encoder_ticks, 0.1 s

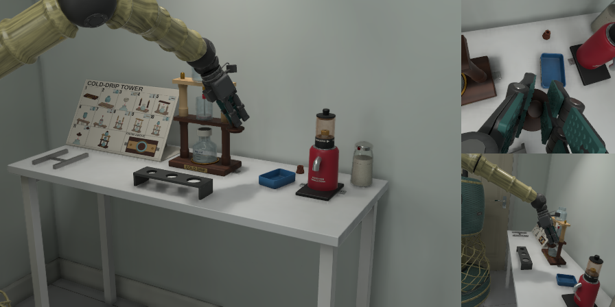R joints 130 35 42 95 95 45 53, 912 -229 214, 52 2 -85, 5 -100 1, 19. Torso joints 510. Camera 122 -1739 631, 43 85 -30, 89 -45 0
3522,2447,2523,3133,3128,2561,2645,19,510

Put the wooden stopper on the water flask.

3545,2440,2552,3118,3175,2597,2599,1,510
